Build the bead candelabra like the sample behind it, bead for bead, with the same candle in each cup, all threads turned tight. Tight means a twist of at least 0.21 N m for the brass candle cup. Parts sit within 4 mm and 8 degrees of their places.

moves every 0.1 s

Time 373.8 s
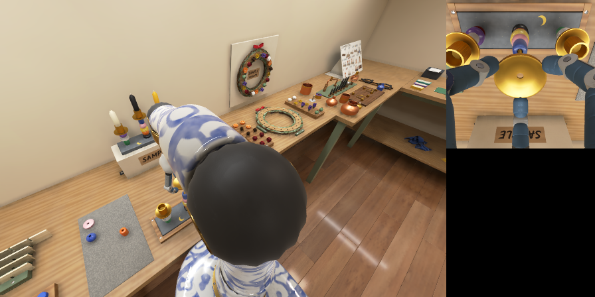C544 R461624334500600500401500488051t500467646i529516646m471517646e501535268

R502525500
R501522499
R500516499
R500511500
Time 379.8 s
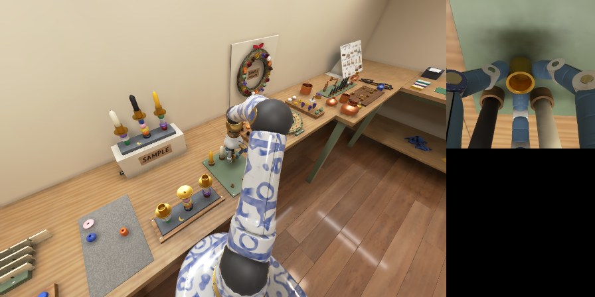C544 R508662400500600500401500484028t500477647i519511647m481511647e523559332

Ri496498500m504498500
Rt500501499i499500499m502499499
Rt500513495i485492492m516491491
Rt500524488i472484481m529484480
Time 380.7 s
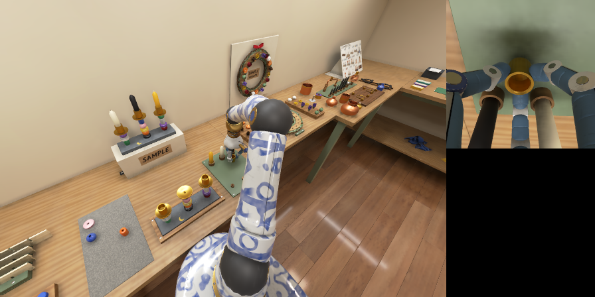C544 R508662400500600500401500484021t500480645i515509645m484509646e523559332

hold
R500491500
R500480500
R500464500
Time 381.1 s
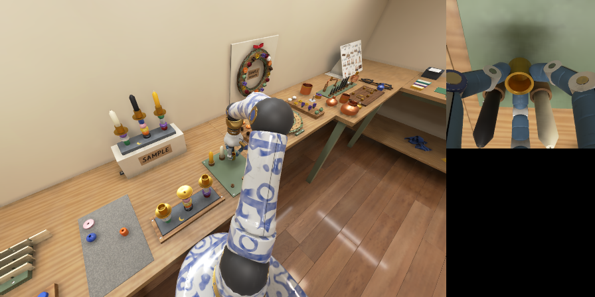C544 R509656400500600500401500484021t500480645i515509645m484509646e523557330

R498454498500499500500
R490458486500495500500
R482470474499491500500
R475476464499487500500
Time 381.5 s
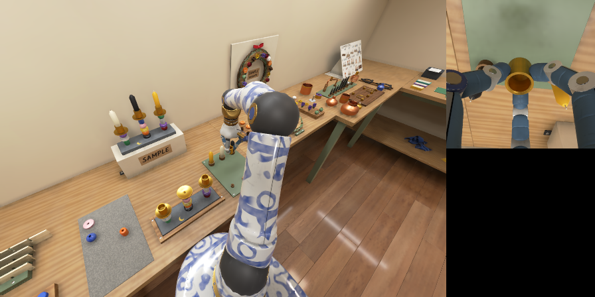C544 R503640393500600500403500475021t500480645i515509645m484509646e520549321

R471479460500483500500
R469480457500481500500
R470480457499481501500
R470480457499481501500
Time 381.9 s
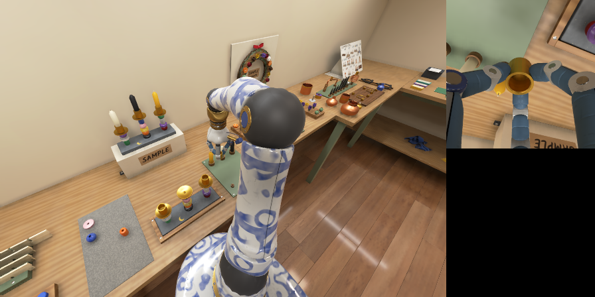C544 R490632375499600501414500450021t500480645i515509645m484509646e514540304

R469480457499480500500m536481470
R468481457499480500500
R468482456499481500500
R468487456499481500500
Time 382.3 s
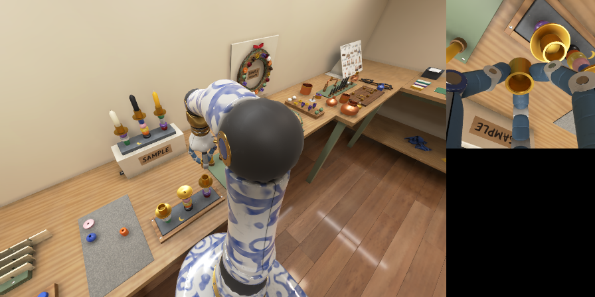C544 R477624356500600501431501427021t500480645i516509645m485509646e506535287

R468491456499481500500
R468494456499481500500
R470496457499481501500e485502465
R476497467499484501500e489502473
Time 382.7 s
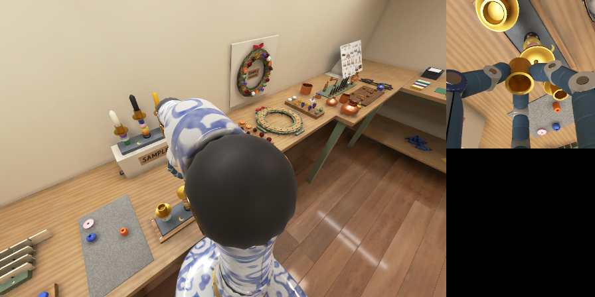C544 R464622338500600501453500411021t500480645i516509645m485509646e500535270

R484498478499488500500e494502484
R492499489
hold
hold
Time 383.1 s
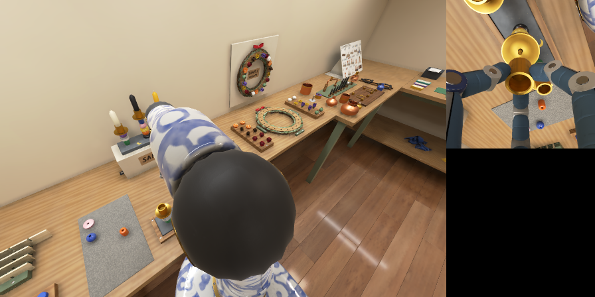C544 R461621334500600500460500408021t500480645i515509645m485509646e498535265

hold
R501507501
R501515501
R501518500
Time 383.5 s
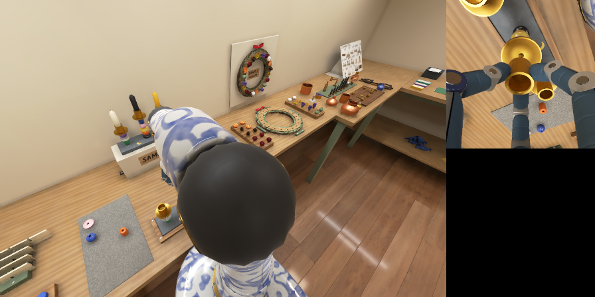C544 R461625334500600500460500408021t500480645i515509645m485509646e498535267

R501516500
R501513500500499500500
R500509500
R500504500
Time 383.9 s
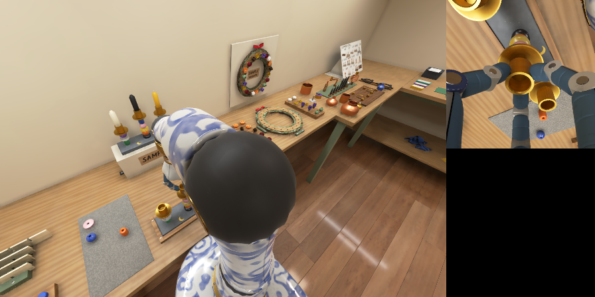C544 R461631334500600499461499408021t500480645i516510645m485509646e500535271

R500501500
hold
hold
R500500501500523500500
R500500501500545501500
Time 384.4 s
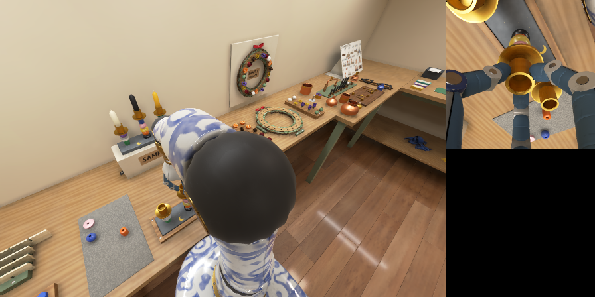C544 R461631334500600500449500414021t500481645i516509645m485510646e499535271

R500500501500553501500e493501495
R501500500500555500500
R501500500500555500500
R501500500500555500500e490502494
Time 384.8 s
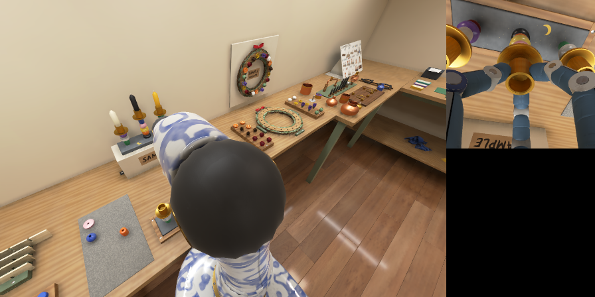C544 R461631334499600500406500467021t500481645i516509645m485510646e497535268

R501500500499555500500
R500500500499555500500e483504491
R501500500500554501500
R501500500500554500500e474508485
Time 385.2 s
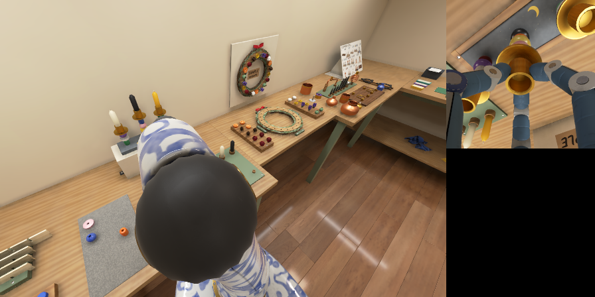C544 R461631334500600501416499555021t500481645i516509645m485510646e490537264

R501500499500555500500
R500500499500555500500e466513485
R500500499500555500500
R500500499499554500500e463519487
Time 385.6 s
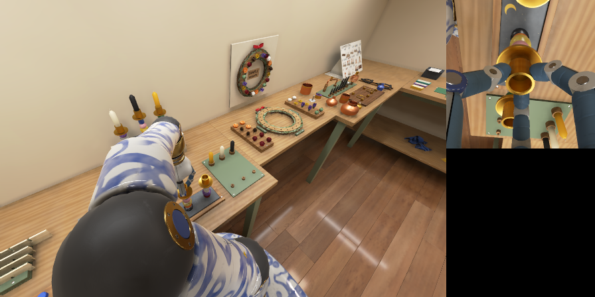C544 R461631334500600501473499596021t500481645i516510645m485510646e476542258

R500500499500554501500
R500500499500555500500e462524490
R500500499500554500500
R500500499500554500500e464527495
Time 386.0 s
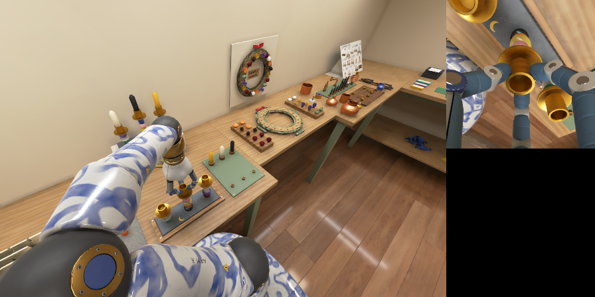C544 R461631334501600500560499580021t500481645i516510645m485510646e460552254

R500500499500554501500
R500501499500554500500e467530500
R500500499500555500500
R499500499500555500500t500527484i465481472m535480471e472531505
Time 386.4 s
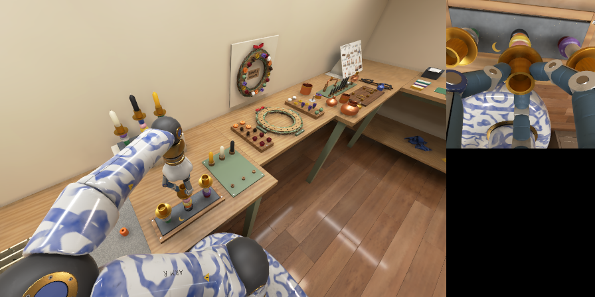C544 R461631334501600500598499522021t500481645i516509646m485510646e446564254

R500501499500554500500
R500501500500553500500e477530508
R500500500500555500500
R500501500500551500500t500521489i472485480m528484480e489516506
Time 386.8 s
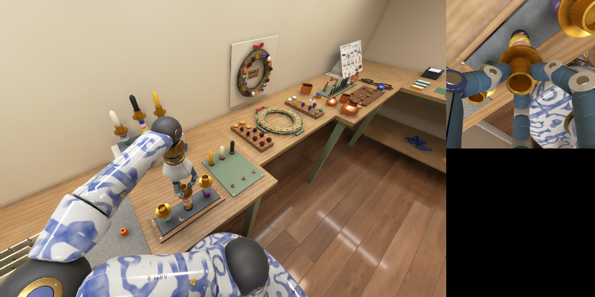C544 R461631334500600500583500444021t500481645i516510646m485510646e436577257

R500501500500531500500t500507497i489494495m511494495
R500501500500512501500t500499500i500500501m500500501
R500501500t500499500i501500500m499501500
Rt500499500i501501500
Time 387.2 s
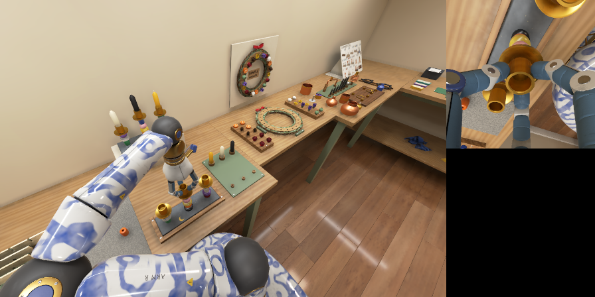C544 R461632334500600500555500416025t500479645i518510647m484511647e435579257

Rt500498500i501501499m499501499
Rt500495500i505503500m495503500
Rt500493501i506504500m492503500
Rt500496501i505503500
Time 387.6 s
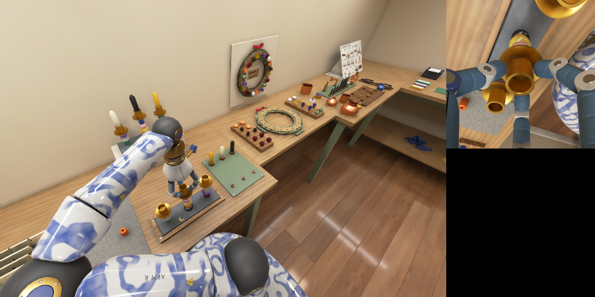C544 R461632334500600500555500417035t500474646i522513646m479513646e435579257

Ri502501500m496501500
R500500500500496500500
R500499500500477500500
R500499500500456500500
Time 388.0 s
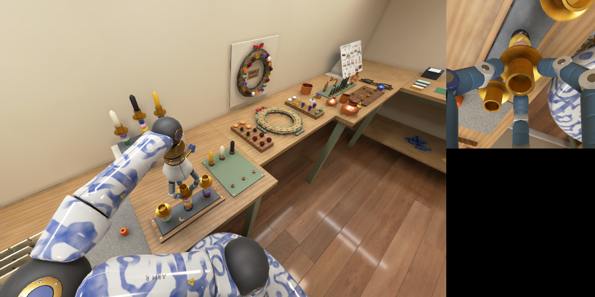C544 R461632334500600500567500426040t500472646i524514646m476514646e437576256

R501500500500446500500
R500500500500443500500e526470493
R500499500500444500500
R500499500500444500500
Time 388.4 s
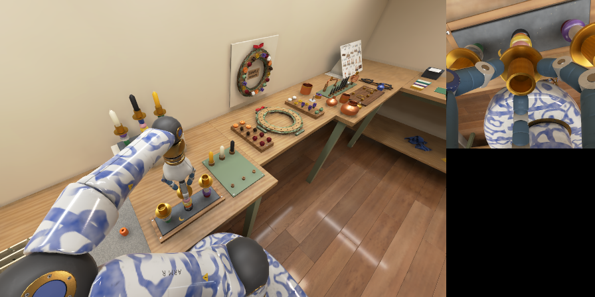C544 R461631334500600499600500499040t500472646i524514646m476514646e449562254

R500499500501445500500e529473498
R500499500501445500500
R500500500500444500500
R500500501500444500500e536474507
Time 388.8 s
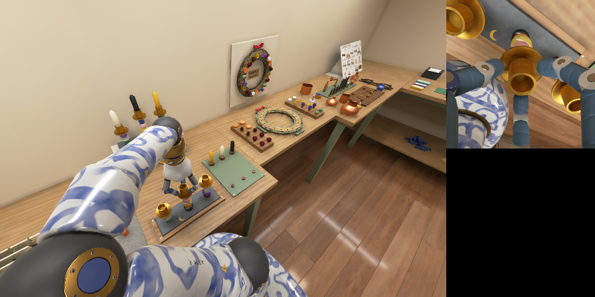C544 R461631334500600500575500566040t500472646i524514646m476514646e463550255

R500499501500444500500
R500499500501445500500
R500500500501444500500e537482512
R500500500500445499500
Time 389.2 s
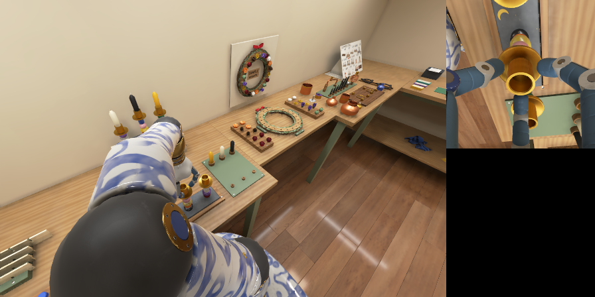C544 R461632334500600501490499600040t500472646i524514646m476514646e479540259

R500500500500445499500e532488515
R501499500500444500500
R500499500500444500500e524493513
R500500500500445500500
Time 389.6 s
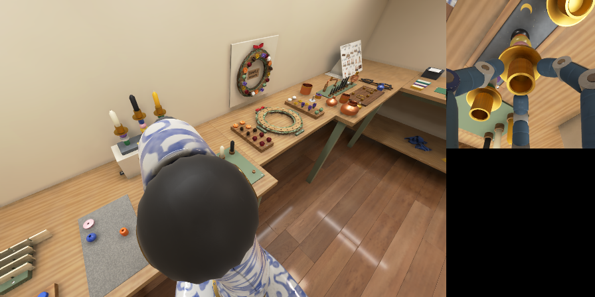C544 R461631334500600500426499568040t500472646i524514646m476514646e492536266

R500500500500445500500
R500500500500445499500
R500500500500445499500e507499505
R500500500500444500500
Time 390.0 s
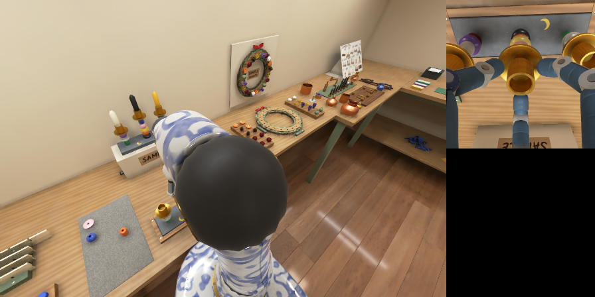C544 R461631334500600500402500481040t500472646i524514646m476514646e498535270

R500499500500444500500
R500499500500444500500
R500500500500444500500
R500500500501444500500
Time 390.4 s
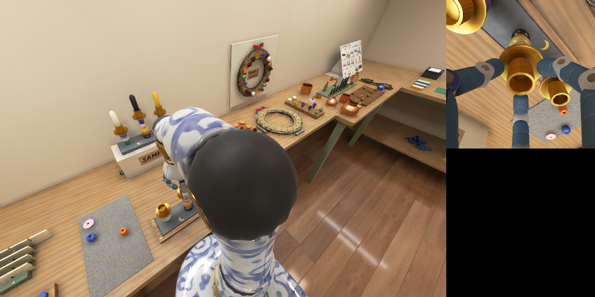C544 R461631334500600499448499414040t500472646i524514646m476514646e500534272

R500500500501444500500
R500499500500448500500
R500499500500467500500
R500500500500488500500
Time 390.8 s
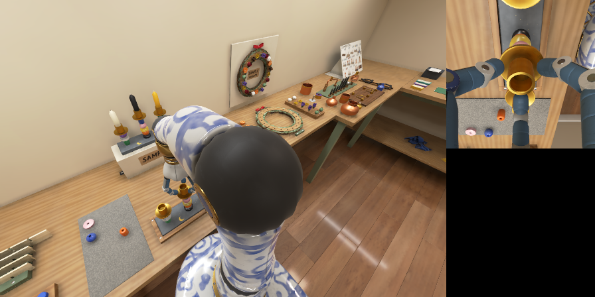C544 R461631334500600499515499401040t500472646i524514646m476514646e501534272

hold
R500500500500500500500
hold
hold
R500501499
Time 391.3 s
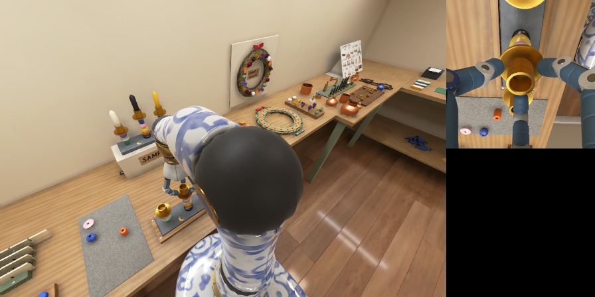C544 R461631334500600499517499401040t500472646i524514646m476514646e501534272

Rt500502500i498499500m501499500
Rt500504500i496498500m503498500
Rt500504500
Rt500504500i496498500m503498500
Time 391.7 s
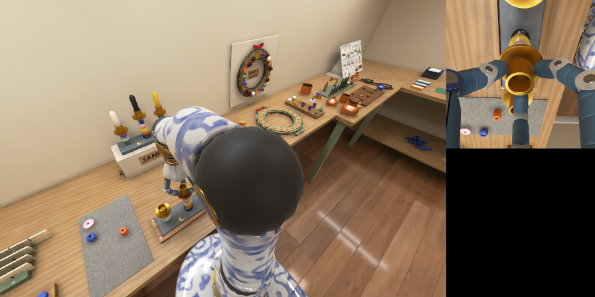C544 R461631334500600499517499401033t500476646i521512646m478513646e501534272

Rt500504500i497498500m503498500
Rt500504500i497498500m503498500
Rt500502500i496498500m503498500
Rt500499500i496498500m504498500
